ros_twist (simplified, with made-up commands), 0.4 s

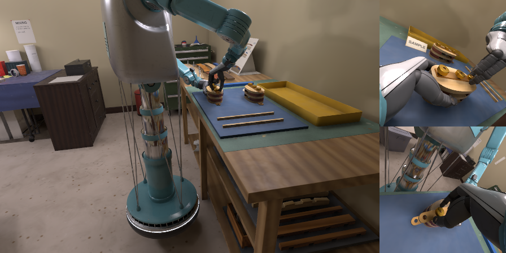R 321 -133 948, 0 0 -100, -47 88 0, 18, tips 15 24 124, 15 70 126, 6 44 72. L 340 -61 901, -25 -92 -31, -97 24 6, 70, tips 16 -4 125, 22 -90 126, 4 -88 125. Base. Camera -218 -1164 1266, 32 85 -41, 93 -37 -5

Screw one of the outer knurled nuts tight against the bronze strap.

right_twist: {linear: {x: 0.006, y: -0.002, z: 0.003}, angular: {x: 0.00, y: 0.00, z: 0.62}}
right_gripper: {position: 0.016}
right_thumb: {thumb_x: 0.000, thumb_y: 0.000, thumb_z: 0.000}
right_index: {index_x: 0.000, index_y: 0.000, index_z: 0.000}
right_middle: {middle_x: 0.000, middle_y: 0.000, middle_z: 0.000}
left_twist: {linear: {x: 0.000, y: 0.000, z: 0.000}, angular: {x: 0.00, y: 0.00, z: 0.00}}
left_gripper: {position: 0.055}
left_thumb: {thumb_x: 0.000, thumb_y: 0.000, thumb_z: 0.000}
left_index: {index_x: 0.000, index_y: 0.000, index_z: 0.000}
left_middle: {middle_x: 0.000, middle_y: 0.000, middle_z: 0.000}
cmd_vel: {linear: {x: 0.000, y: 0.000}, angular: {z: 0.000}}
